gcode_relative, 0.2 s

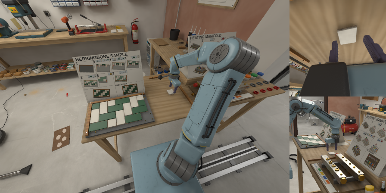R 513 -172 42, 0 -1 -100, -100 -1 0, 58. Base. Head -15 47. Camera 17 165 534, 66 -17 -73, -25 -97 0

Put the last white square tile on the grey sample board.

G91 G1 X0.0 Y-0.2 Z-8.2
